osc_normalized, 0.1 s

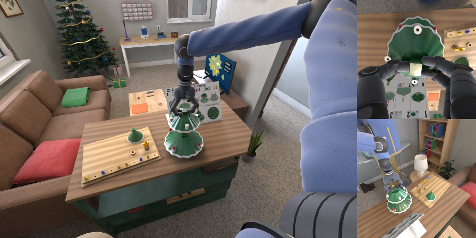R 735 -318 261, 0 1 -100, 21 98 1, 21, tips 0 -24 158, 15 20 160, -15 20 160. Camera 136 -40 785, 70 -29 -65, -38 -92 0

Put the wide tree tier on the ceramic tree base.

[-0.033, 0.011, -0.043, 0.000, 0.000, 0.000, 0.91, 0.000, 0.000, 0.000, 0.000, 0.000, 0.000, 0.000, 0.000, 0.000]
